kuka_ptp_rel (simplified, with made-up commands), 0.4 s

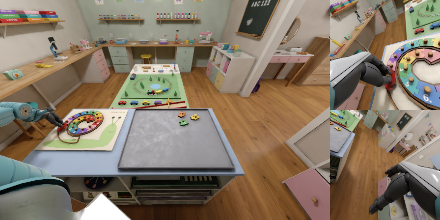R joints 88 122 -43 121 111 -78 8, 311 -480 352, 0 0 -100, 100 0 0, 96, tips 15 -12 123, 21 106 124, 4 106 125. L joints 109 115 -116 74 81 -37 35, 250 784 49, 12 -11 -99, -41 -91 5, 3, tips 16 -36 125, 24 -53 126, 7 -55 126. Torso joints 227. Base. Head 29 41. Camera 176 42 529, 66 37 -65, 49 -87 0

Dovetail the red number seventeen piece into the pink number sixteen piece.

L: PTP_REL {A1 -0.56, A2 0.00, A3 -0.24, A4 1.10, A5 -1.76, A6 0.55, A7 2.11}
L: GRIP(0.1)
